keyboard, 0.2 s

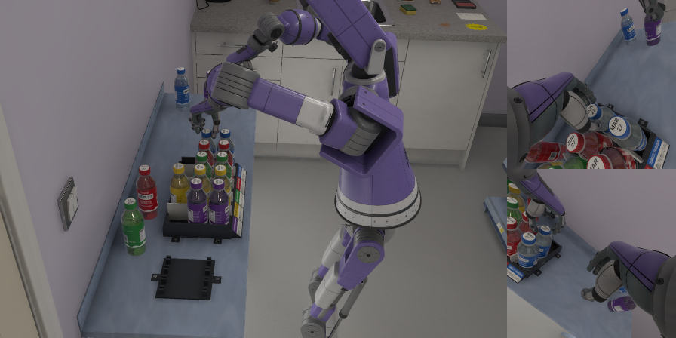R -31 839 1669, 0 100 0, -99 0 -11, 39, tips 15 20 124, 24 74 125, 7 74 125, -10 40 66. L -124 908 1483, -1 100 1, 82 1 -57, 40, tips 15 -19 124, 24 -74 125, 6 -74 125, -10 -40 65. Base. Camera 1082, 1 58 82, 100 -3 0

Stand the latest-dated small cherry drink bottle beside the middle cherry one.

R> x1 L> a1 r5 s1 x1 ring 0 0 1
